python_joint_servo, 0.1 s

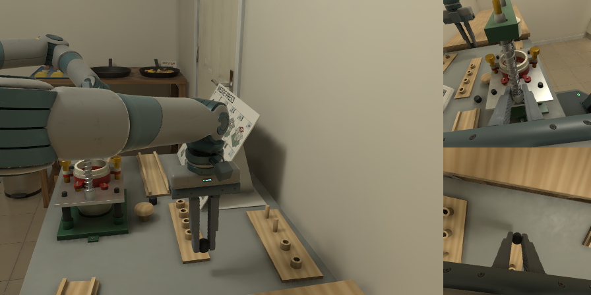R joints 98 41 -107 86 -84 78 -48, 684 -289 875, 2 0 -100, -100 -2 -2, 20. L joints 89 61 -106 127 120 -29 129, 461 94 916, -1 -83 -56, -100 1 -1, 24. Torso joints 644. Base. Camera 536 -932 1326, 25 90 -35, 97 -25 4
right.servo_j([1.711, 0.708, -1.870, 1.496, -1.459, 1.359, -0.829])
right.gripper.move(0.020)
left.servo_j([1.546, 1.062, -1.848, 2.220, 2.089, -0.510, 2.256])
left.gripper.move(0.024)
torso.move(0.644)
base.move(0.000, 0.000, 0.000)

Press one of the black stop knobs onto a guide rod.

right.servo_j([1.796, 0.675, -1.861, 1.613, -1.406, 1.411, -0.691])
right.gripper.move(0.010)
left.servo_j([1.545, 1.059, -1.854, 2.221, 2.078, -0.505, 2.259])
left.gripper.move(0.014)
